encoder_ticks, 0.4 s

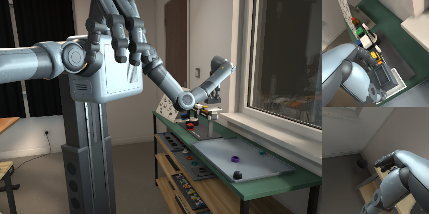R joints 0 82 41 103 -102 95 -165, 457 -440 520, 0 0 -100, 98 -18 0, 96, tips 17 -13 122, 29 106 123, 6 107 125, -18 107 121. L joints 34 12 62 96 -51 -111 59, 310 628 269, 14 -15 -98, 69 -69 20, 45, tips 15 -15 124, 26 -76 125, 6 -77 125, -14 -42 56. Torso joints 801. Base. Camera 696 -714 515, -48 85 -21, 87 49 -2
2043,2977,2510,3215,891,3130,169,96,17,-13,122,29,106,123,6,107,125,-18,107,121,2430,2184,2758,3137,1466,787,2725,45,15,-15,124,26,-76,125,6,-77,125,-14,-42,56,801,0,0,2048

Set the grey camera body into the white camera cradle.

2043,2978,2508,3214,891,3129,169,96,17,-13,122,29,106,124,6,107,125,-18,107,121,2422,2171,2763,3126,1470,815,2742,30,20,-51,113,24,-57,120,6,-58,119,-13,-42,56,801,0,0,2048
